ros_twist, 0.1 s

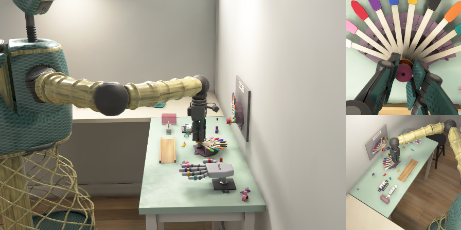R 675 -488 67, 0 0 -100, -59 -81 0, 22. Camera -7 -1924 677, 35 89 -31, 93 -37 -2

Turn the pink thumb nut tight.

twist: {linear: {x: 0.000, y: -0.001, z: 0.000}, angular: {x: 0.07, y: -0.01, z: -1.90}}
gripper: {position: 0.000}
